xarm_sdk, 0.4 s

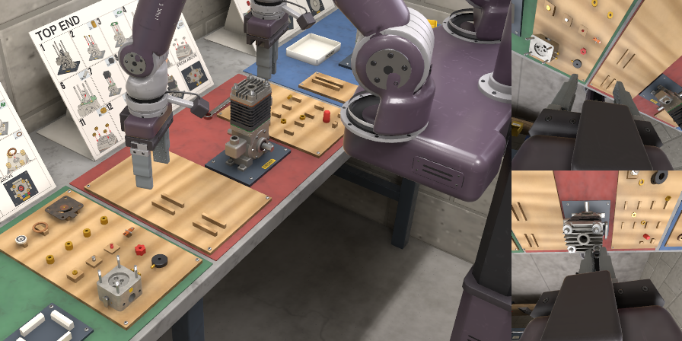R 421 -28 1080, 0 -1 -100, 17 -98 1, 14. L 423 318 1034, 0 0 -100, 34 -94 0, 68. Base. Camera -291 1036 1771, 46 -66 -59, -82 -58 2
right.set_servo_cartesian([421.4, -28.2, 1080.0, 179.7, 0.2, 10.0])
right.set_gripper_position(127)
left.set_servo_cartesian([422.7, 318.3, 1034.0, 180.0, -0.1, 20.2])
left.set_gripper_position(614)
base.move(0.0, 0.0, 0.0)

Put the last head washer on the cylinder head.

right.set_servo_cartesian([420.5, -28.5, 1073.8, 179.9, -0.1, 10.0])
right.set_gripper_position(73)
left.set_servo_cartesian([422.1, 317.7, 1034.4, 180.0, -0.1, 20.2])
base.move(-0.1, 0.1, 0.0)
